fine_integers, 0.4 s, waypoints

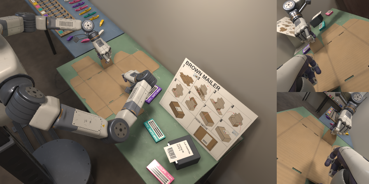R 559 -115 837, 2 17 -99, 4 99 17, 25, tips 16 20 105, 16 76 107, 6 44 74, -10 40 66, -21 39 59. L 559 121 837, 2 -17 -99, -4 98 -17, 25, tips 16 -20 105, 16 -77 107, 6 -43 74, -10 -40 66, -21 -39 59. Base. Camera 59 -784 1927, 38 45 -81, 76 -65 0
55868,-11527,83675,571,31159,2595,2488,1595,1986,10531,1629,7591,10713,617,4356,7400,-983,4008,6578,-2089,3943,5919,55937,12050,83678,-576,31162,-2652,2492,1593,-1997,10526,1636,-7650,10742,606,-4328,7435,-1016,-4034,6610,-2108,-3947,5947,0,0,0

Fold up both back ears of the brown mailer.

55999,-6742,83119,537,30952,4842,2504,1514,1908,10570,1630,7605,10718,567,4355,7389,-991,4035,6676,-2058,3944,5922,55960,7230,83091,-596,30981,-4808,2530,1579,-1963,10501,1637,-7664,10747,607,-4330,7445,-1026,-4052,6649,-2074,-3949,5946,1,11,-2
